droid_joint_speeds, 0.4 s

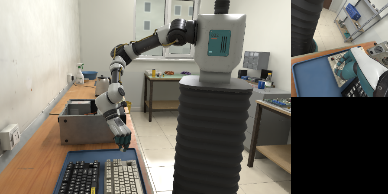R joints -38 67 110 95 -40 -70, 235 -374 77, 0 0 -100, 44 90 0, 4, tips 15 33 124, 16 58 125, 7 45 63, -10 43 56, -22 42 51. Torso joints 457. Base. Camera 1072 -59 529, -94 -25 -24, -26 97 3

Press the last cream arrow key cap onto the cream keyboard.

[0.73, -0.72, -0.14, -0.52, -1.57, -0.83, 1.00, 0.000, 0.000, 0.000, 0.000, 0.000, 0.000, 0.000, 0.000, 0.000, 0.000, 0.000, 0.000, 0.000, 0.000, 0.000, 0.000, 0.000, 0.000, 0.000]
